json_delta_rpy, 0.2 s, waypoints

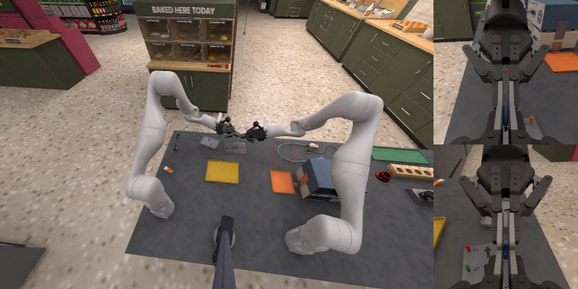R 566 -16 117, 0 90 -43, 100 0 0, 5. L 566 35 125, 0 -93 -36, -100 0 0, 5. Camera -86 17 820, 61 14 -78, 22 -98 0

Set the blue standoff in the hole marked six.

{"right": {"position": {"x": -0.1, "y": 0.4, "z": 0.6}, "rotation": {"roll": -0.1, "pitch": -0.6, "yaw": 0.0}, "grip": 0.00}, "left": {"position": {"x": -0.2, "y": -0.3, "z": -0.3}, "rotation": {"roll": 0.0, "pitch": 0.1, "yaw": 0.3}, "grip": 0.15}}
